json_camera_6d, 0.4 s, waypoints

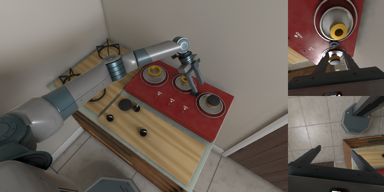R 265 430 352, -1 56 83, -64 -64 43, 128. L 299 -55 868, 49 73 48, 63 -67 39, 58. Base. Camera 827, 0 -56 -83
{"right": {"position": [0.265, 0.430, 0.352], "rotation": [-0.771, 0.523, -0.363, -0.637, -0.641, 0.429], "gripper": 0.128}, "left": {"position": [0.299, -0.055, 0.868], "rotation": [-0.607, -0.114, 0.787, 0.630, -0.673, 0.388], "gripper": 0.058}, "base": [0.000, 0.000, 0.000]}

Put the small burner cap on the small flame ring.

{"right": {"position": [0.265, 0.430, 0.352], "rotation": [-0.771, 0.523, -0.363, -0.637, -0.641, 0.428], "gripper": 0.128}, "left": {"position": [0.297, -0.027, 0.907], "rotation": [-0.592, -0.128, 0.796, 0.647, -0.665, 0.374], "gripper": 0.058}, "base": [0.000, 0.000, 0.000]}
